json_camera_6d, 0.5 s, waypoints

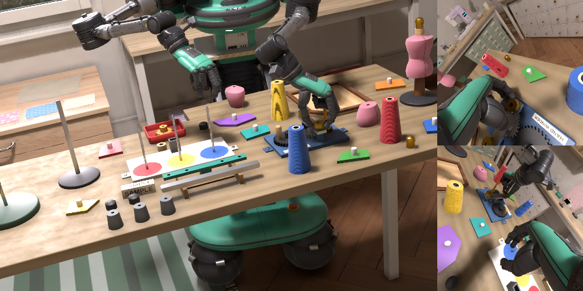R -33 -140 1571, 14 89 42, 77 17 -61, 30, tips 15 24 125, 24 69 125, 6 69 126, -10 40 66, -22 39 60. L 253 -58 1479, 13 90 41, -97 3 23, 26, tips 15 -26 124, 23 -67 125, 7 -66 125, -10 -40 66, -22 -39 59. Camera 671, -14 -90 -42
{"right": {"position": [-0.033, -0.140, 1.571], "rotation": [0.620, -0.413, 0.668, 0.772, 0.169, -0.612], "gripper": 0.030, "thumb": [0.015, 0.024, 0.125], "index": [0.024, 0.069, 0.125], "middle": [0.006, 0.069, 0.126], "ring": [-0.010, 0.040, 0.066], "little": [-0.022, 0.039, 0.060]}, "left": {"position": [0.253, -0.058, 1.479], "rotation": [-0.190, 0.432, -0.882, -0.974, 0.033, 0.226], "gripper": 0.026, "thumb": [0.015, -0.026, 0.124], "index": [0.023, -0.067, 0.125], "middle": [0.007, -0.066, 0.125], "ring": [-0.010, -0.040, 0.066], "little": [-0.022, -0.039, 0.059]}}

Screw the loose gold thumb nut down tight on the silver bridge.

{"right": {"position": [-0.033, -0.140, 1.571], "rotation": [0.619, -0.413, 0.668, 0.772, 0.169, -0.612], "gripper": 0.030, "thumb": [0.015, 0.024, 0.124], "index": [0.024, 0.069, 0.125], "middle": [0.006, 0.069, 0.126], "ring": [-0.010, 0.040, 0.066], "little": [-0.021, 0.039, 0.060]}, "left": {"position": [0.254, -0.059, 1.479], "rotation": [-0.457, 0.429, -0.779, -0.880, -0.093, 0.466], "gripper": 0.006, "thumb": [0.017, -0.049, 0.117], "index": [0.023, -0.057, 0.122], "middle": [0.006, -0.056, 0.121], "ring": [-0.010, -0.040, 0.063], "little": [-0.021, -0.039, 0.056]}}
